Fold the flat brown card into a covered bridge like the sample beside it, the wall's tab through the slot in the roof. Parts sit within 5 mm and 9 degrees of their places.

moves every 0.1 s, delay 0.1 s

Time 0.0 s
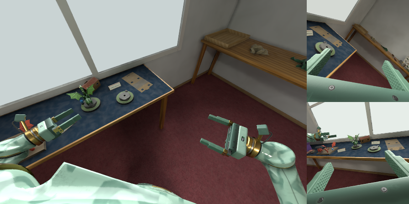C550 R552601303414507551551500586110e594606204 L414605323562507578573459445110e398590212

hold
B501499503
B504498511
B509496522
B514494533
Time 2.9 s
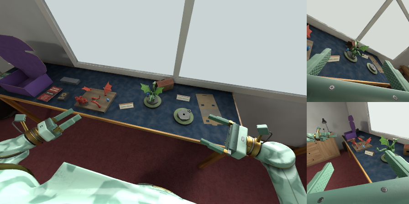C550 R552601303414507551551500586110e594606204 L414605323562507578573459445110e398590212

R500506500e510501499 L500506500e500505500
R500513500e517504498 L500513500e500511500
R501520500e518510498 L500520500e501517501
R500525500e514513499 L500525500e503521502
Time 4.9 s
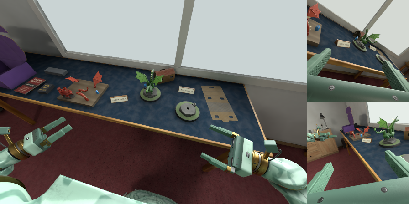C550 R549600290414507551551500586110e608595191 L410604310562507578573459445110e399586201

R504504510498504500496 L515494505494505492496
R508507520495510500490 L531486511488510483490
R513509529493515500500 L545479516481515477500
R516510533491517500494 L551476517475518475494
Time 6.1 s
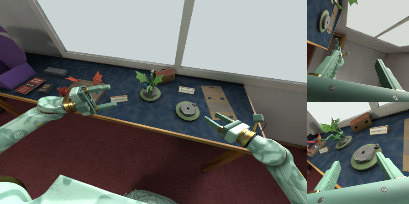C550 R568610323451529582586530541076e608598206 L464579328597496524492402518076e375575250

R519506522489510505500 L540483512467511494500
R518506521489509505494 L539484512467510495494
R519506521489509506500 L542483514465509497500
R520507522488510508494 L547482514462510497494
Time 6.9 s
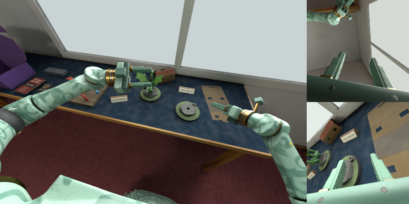C550 R585617342466550579583556501053e605599226 L503565340600495496502472596053e391572291

R521509521482509512500 L560485515455507504500
R520509520482508513494 L560486515455507506494
R520509519481508513500 L560487514455506507500
R518509518480508512494 L561488514455504508494
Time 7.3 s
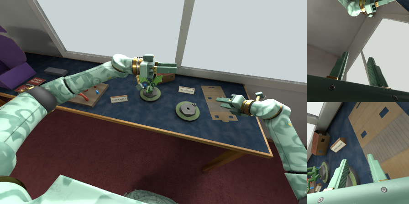C550 R594621351464563569570567475041e606594240 L527560346599497487513536592041e411567308

R517509517480509512500 L562491514456502508500
R516510515480508512500 L560492513459502508500
R512508510484506509500 L548494509468501507500
R508504506489505506500 L533495506478500505500
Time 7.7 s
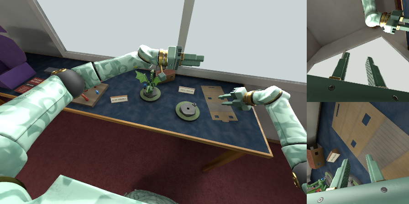C550 R600625358459574553554567448035e605584257 L552556351599499483510583554035e434558318

R504502502494503503500 L516497502489499503500
R501500501498501501497 L506498500496499501497
R500500499500500499497 L501499500500500500497
R500500499500500499500
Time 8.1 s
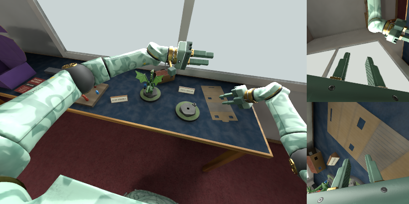C550 R602626359458576549549565442032e603578264 L558556352599500484507591541032e444554320

hold
hold
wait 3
R499499499
L499499499
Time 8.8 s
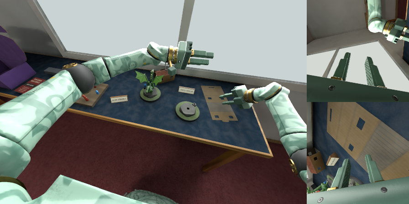C550 R602626359458577549550564442032e603578264 L558555352599500483507591542032e444554320

R500499499
hold
hold
R495512501500499500500
R491523502
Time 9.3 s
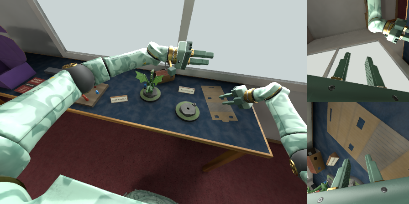C550 R602626359458576549550564442032e603578264 L558555352599500483507591542032e444554320

R492521501500499500500
R497511498
R500504489500502500500
R500504477500503500500e509524470 L500500499
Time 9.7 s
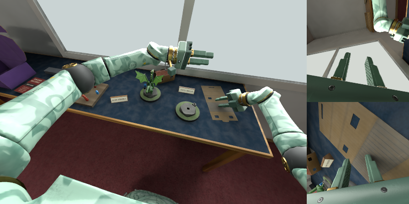C550 R599633359458576549550565443031e601581263 L558555352599500483507591542032e444554320

R501504465499505500503
R501505459499505500503
R500505455499506500500
R499506455499506500500
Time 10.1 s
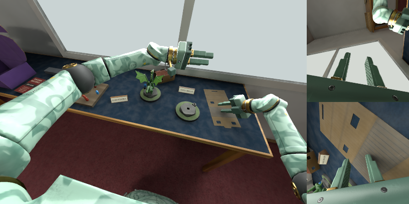C550 R600633346461576552546565440032e607591244 L558556352599500483507591542032e444554320

R499506455499505500500
R499506455498505501500
R499507455498505501500e503509454
R498507455498506501500
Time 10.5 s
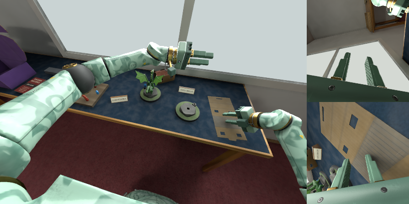C550 R600632331466576556542565437032e610595229 L558556352599500483507591542032e444554320

R498508455498506500500
R498508456498505500500
R499508464497504500500
R499507473498503501500
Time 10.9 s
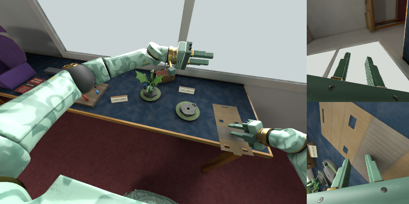C550 R600632312471575559536566434031e611596207 L558556352599500483507591542032e444554320

R500500482502501503500
R502492485506498506500
R507487482511497508500
R512484476515497509500
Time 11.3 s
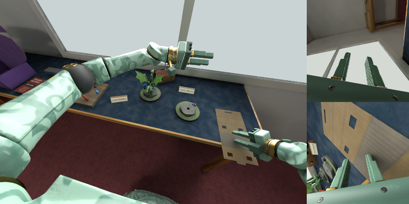C550 R600631306468571563532570436034e609596200 L558556352599500483507591542032e444554320

R516488469517497510500e481502465
R520492464517497510500e478503467
R521498461517498510500
R521502461517497510500
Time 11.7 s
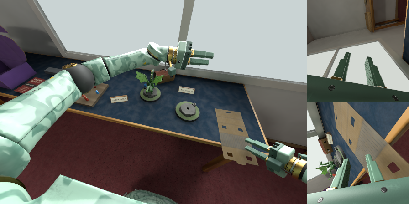C550 R606626294457550575524586455034e603596186 L558555352599500483507591542032e444554320

R520506463518497510500
R518510467518497510500
R513515475518497510500
R509518483517497510500
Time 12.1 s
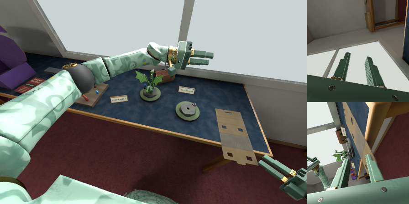C550 R615629279449524583512597479034e597597181 L558555352599500483507591542032e444554320

R504517492513498508500
R501513498509499505500
R498507500505499502500
hold
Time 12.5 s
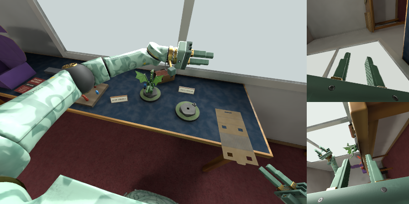C550 R617635274445501584500600499034e598600188 L558555352599500483507591542032e444554320

hold
R500500500
R500500501500500500496
R498500507500498500500
